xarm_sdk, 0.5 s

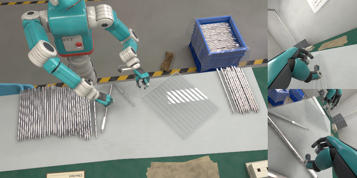R 366 119 59, 0 3 -100, 21 98 3, 11, tips 11 16 72, 11 46 73, 4 29 50, -7 26 44, -14 26 39. L 349 285 121, 64 1 -77, -58 -65 -49, 11, tips 11 -16 72, 11 -46 73, 4 -29 49, -7 -27 43, -14 -25 39. Camera 1006 122 1181, -53 10 -84, 15 99 2
right.set_servo_cartesian([366.4, 119.1, 59.0, 178.3, -0.6, 167.9])
right.set_gripper_position(145)
right.move_thumb(10.8, 16.4, 72.4)
right.move_index(11.1, 45.6, 72.8)
right.move_middle(4.1, 28.6, 49.5)
right.move_ring(-6.7, 26.4, 43.9)
right.move_little(-13.8, 26.1, 39.1)
left.set_servo_cartesian([349.3, 285.1, 121.5, -147.5, -24.3, -56.6])
left.set_gripper_position(150)
left.move_thumb(11.0, -16.3, 72.3)
left.move_index(11.2, -45.8, 73.3)
left.move_middle(4.0, -29.0, 48.6)
left.move_ring(-6.8, -26.9, 43.4)
left.move_little(-14.0, -25.4, 39.0)

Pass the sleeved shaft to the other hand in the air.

right.set_servo_cartesian([362.2, 122.7, 47.8, 179.7, 0.0, 169.9])
right.move_index(10.9, 44.8, 73.3)
right.move_middle(4.1, 27.9, 49.1)
right.move_ring(-6.7, 26.4, 44.0)
right.move_little(-14.4, 26.1, 38.8)
left.set_servo_cartesian([349.4, 285.6, 121.6, -147.3, -24.4, -56.9])
left.move_middle(4.0, -29.0, 48.4)
left.move_ring(-6.9, -27.0, 43.6)
left.move_little(-14.3, -25.5, 38.6)
